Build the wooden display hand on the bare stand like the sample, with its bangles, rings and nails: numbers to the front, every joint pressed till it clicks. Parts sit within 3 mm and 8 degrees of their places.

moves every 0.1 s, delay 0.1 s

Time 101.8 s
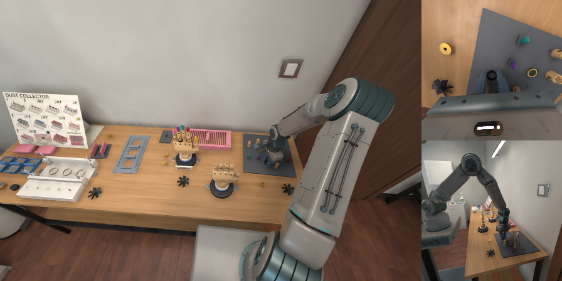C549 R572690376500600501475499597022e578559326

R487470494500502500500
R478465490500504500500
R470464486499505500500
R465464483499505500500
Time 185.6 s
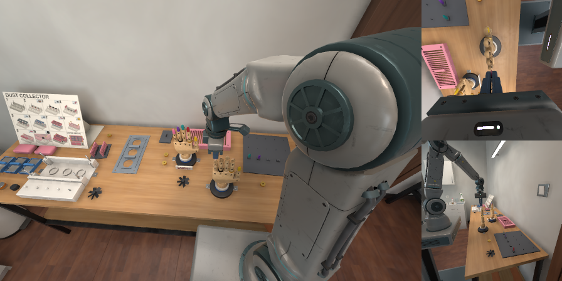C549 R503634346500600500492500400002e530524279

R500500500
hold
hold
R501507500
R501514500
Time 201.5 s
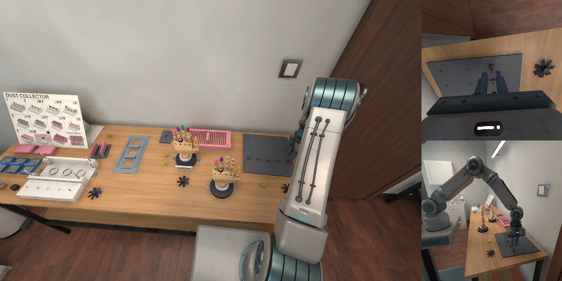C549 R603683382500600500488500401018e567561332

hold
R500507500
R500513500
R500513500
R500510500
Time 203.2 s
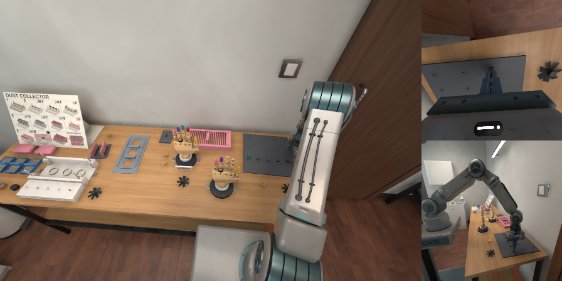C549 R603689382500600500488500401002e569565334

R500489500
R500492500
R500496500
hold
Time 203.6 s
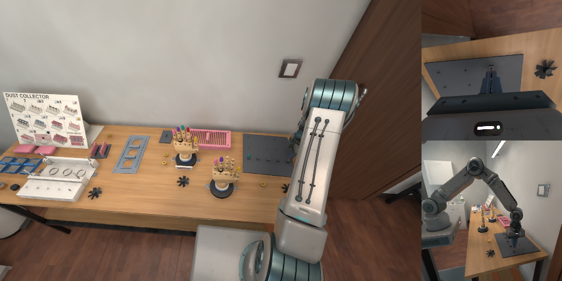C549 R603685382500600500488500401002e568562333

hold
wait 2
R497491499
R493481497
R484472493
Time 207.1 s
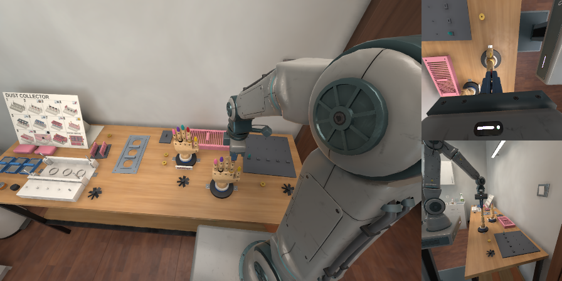C549 R520635344500600500495500400002e535523276

R500501500
hold
hold
R500502500
R500504500
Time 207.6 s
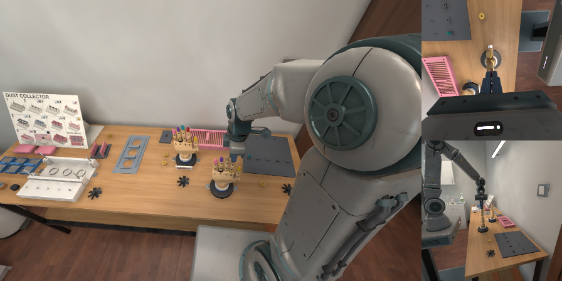C549 R520636344500600500495500400002e535523277

R500506500
R500508500
hold
hold
R500503500
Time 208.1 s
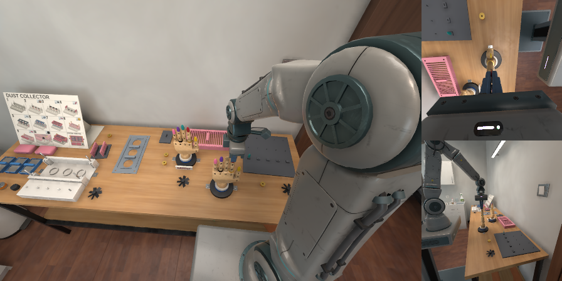C548 R520637345500600500495500400002e534523278

R500499500
hold
hold
hold
hold
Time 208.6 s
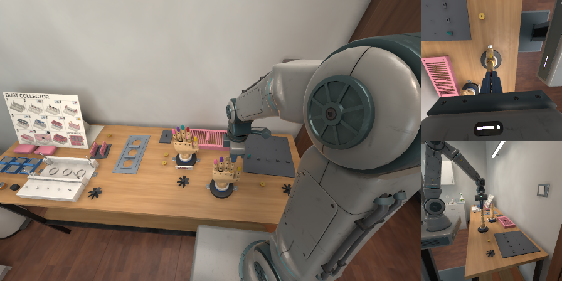C549 R520636344500600500495500400002e535523277

R500498500501500500516
hold
R500499499
hold
R500496500
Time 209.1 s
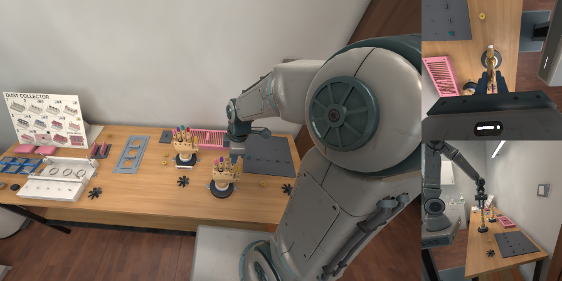C549 R520636344500600501495501400018e535523277

R501488501
R504481506
R510479514
R516491522499501500500
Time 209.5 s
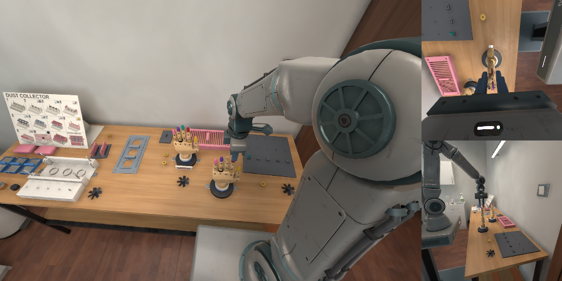C549 R521631345500600501495501400018e536522274

R520512528
R521528530500501500500
R520534529501502500500
R520535527
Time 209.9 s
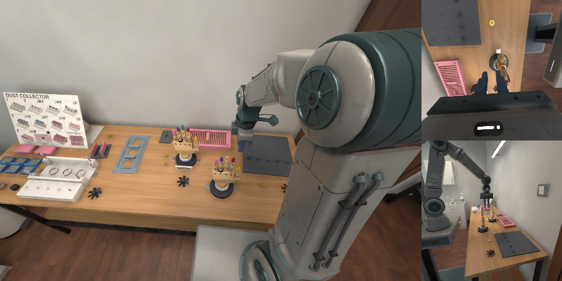C549 R529634356500600500493500400018e534525285

R519535527500501500500
R519535528500501500500
R519535527
R519535526501501500500
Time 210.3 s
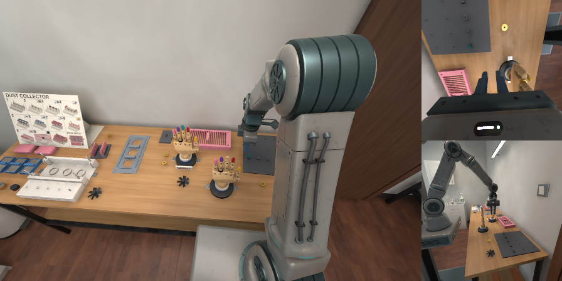C549 R537650369500600500491500400018e533532303

R519535527
R519536527500502500500
R519537525
R516536521501501500500
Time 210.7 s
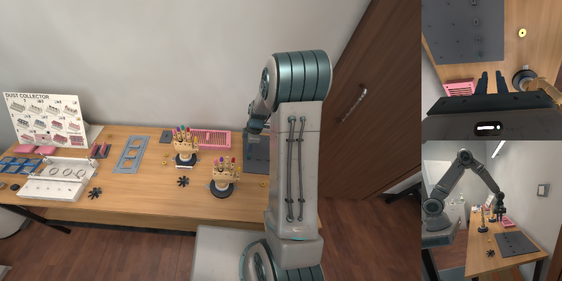C549 R546666380499600500489500401018e536543320

R511533516501501500500
R507526510
R503519505
R501511502
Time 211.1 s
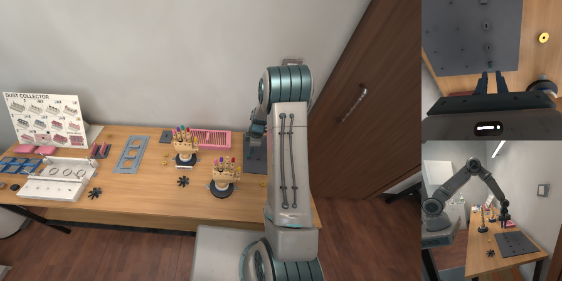C549 R551680388499600500488500401018e539554332

hold
hold
R501500499
hold
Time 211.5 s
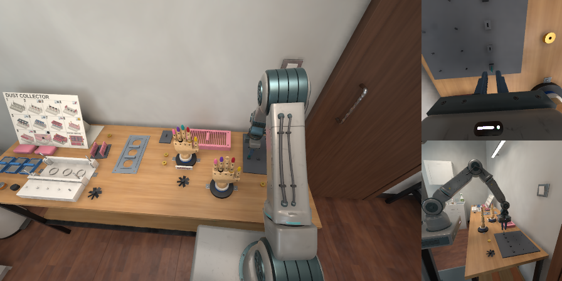C549 R551683388499600500488500401018e539556333

R500500500
hold
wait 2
R500507500
R500513500
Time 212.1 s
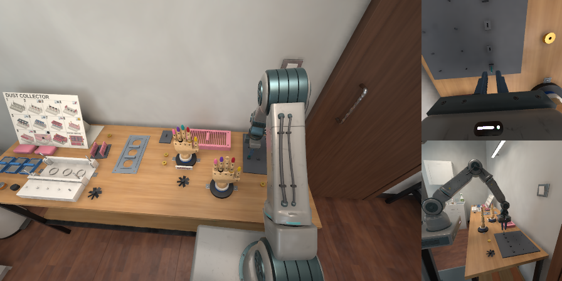C549 R551683388499600500488500401018e539556333

R500513500
R500509500
R500506500
R500505500
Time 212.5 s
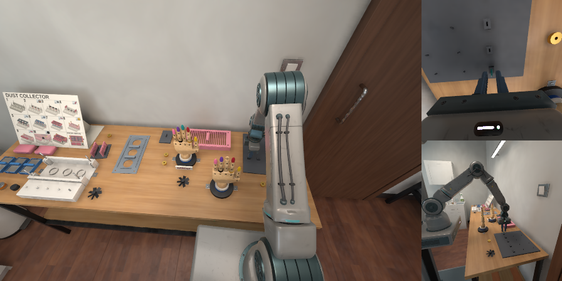C549 R551688388499600500488500401018e540559336

R500503500
hold
hold
R500500500500500500482
hold
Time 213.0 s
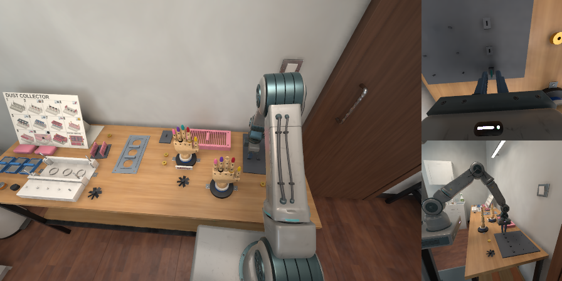C549 R551689388499600500488500401018e540560336

hold
hold
R500499500
R500495500
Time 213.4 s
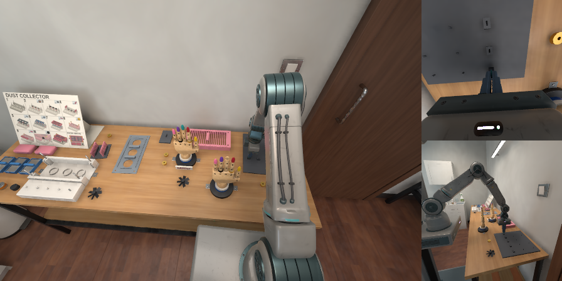C549 R551689388499600500488500401002e540560336

R500491500
R500490500
R500491500
R500494500
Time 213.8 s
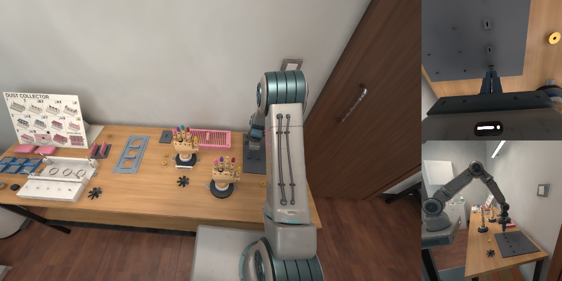C549 R551686388499600500488500401002e540558335

hold
hold
hold
hold
R499491498
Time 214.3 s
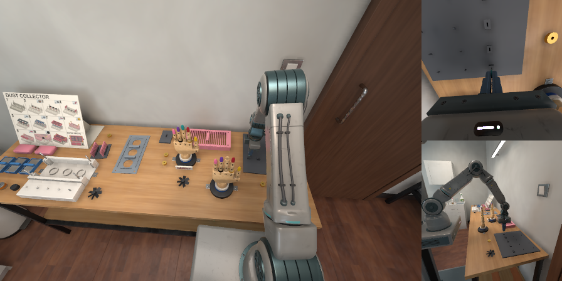C549 R551685388499600500488500401002e539557334

R497480496
R492469490e497478480
R487463484
R482459478500499500500
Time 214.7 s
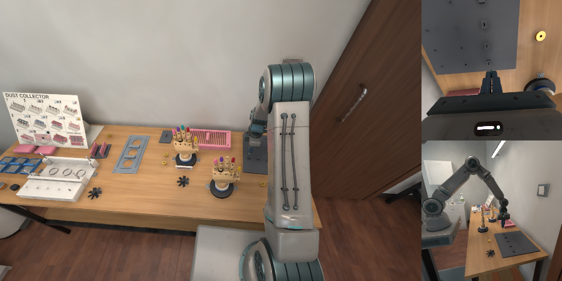C549 R549675385499600501488500401002e538551329

R478459474
R476460471499499500500
R475462470499499500500
R475462471
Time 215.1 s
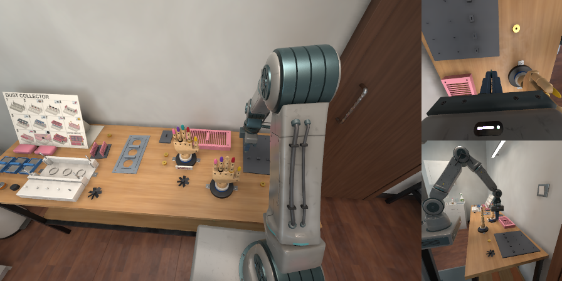C549 R539657374499600501489501401002e534538313

R475462471500499500500
R475462471
R475462470499499500500
R475462470499499500500
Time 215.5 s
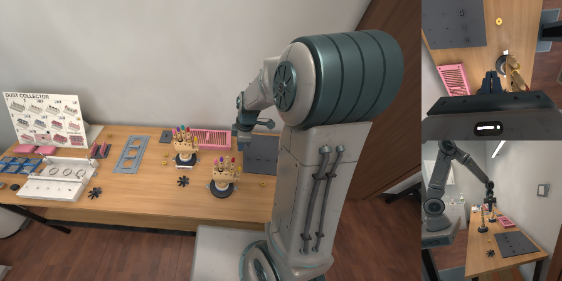C549 R528640361500600501491501400002e532528294

R475464471499499500500
R477471473
R480481476500499500500
R486495484
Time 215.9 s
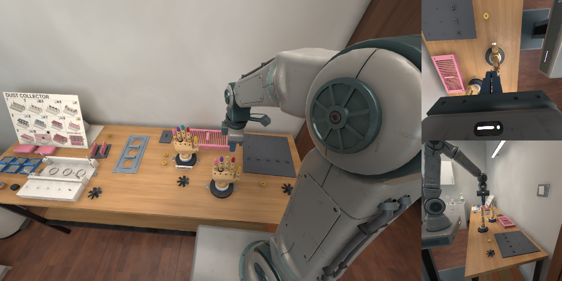C549 R518626348500600501492501400002e535523276

R492506491
hold
hold
R500500500
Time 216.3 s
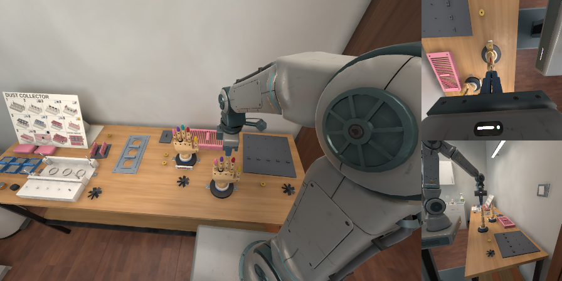C549 R515627345500600501493501400002e536522272

hold
hold
hold
R501507500
R500514500
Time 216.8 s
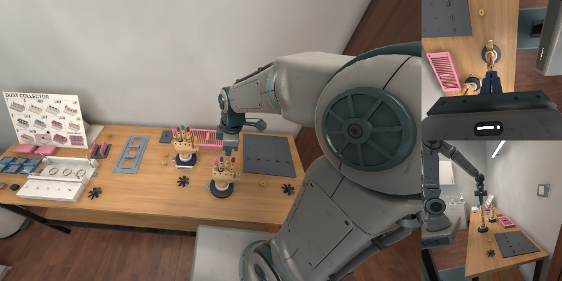C549 R514627345500600501493501400002e535522273

R500514500
R500509500
R501504500
R500502500
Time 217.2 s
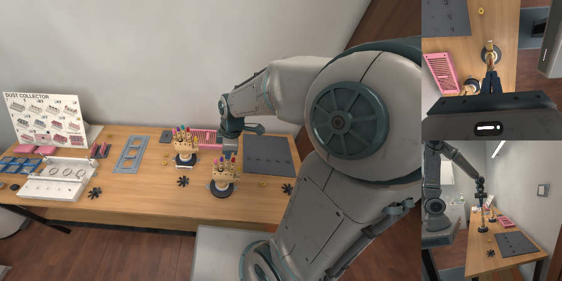C549 R515632345500600501493501400002e534522275

hold
hold
R500502500
R500504500
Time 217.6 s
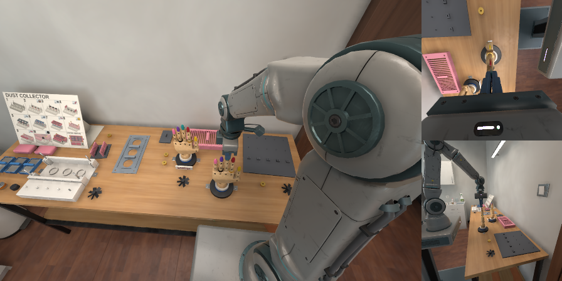C549 R515633345500600501493501400002e534523276

R500506500
R500508500
hold
hold
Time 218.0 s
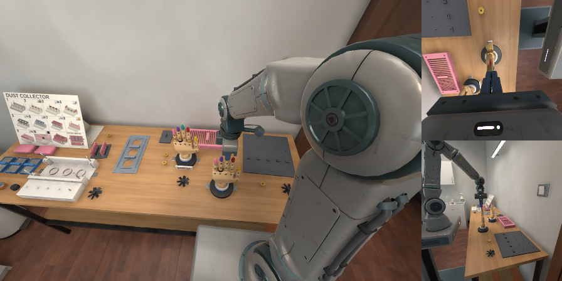C548 R514634345500600501493501400002e534523277

R500503500
R500500500
R500499500
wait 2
R500499500500499500528
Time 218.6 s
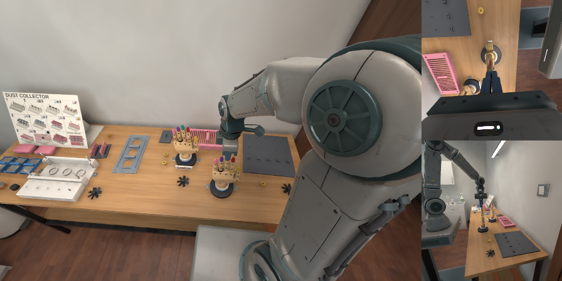C549 R515633345500600501493501400002e534523276

hold
R500499500
hold
R501495500
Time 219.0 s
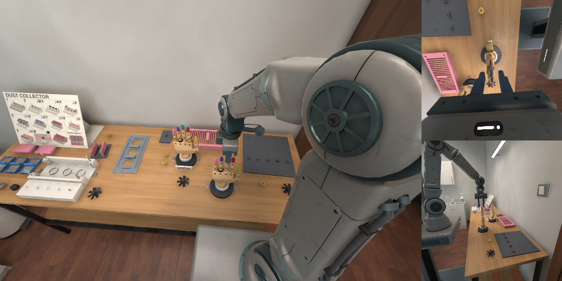C549 R515633345500600501494501400030e534523276

R503488500
R510478500
R518470500
R521468500
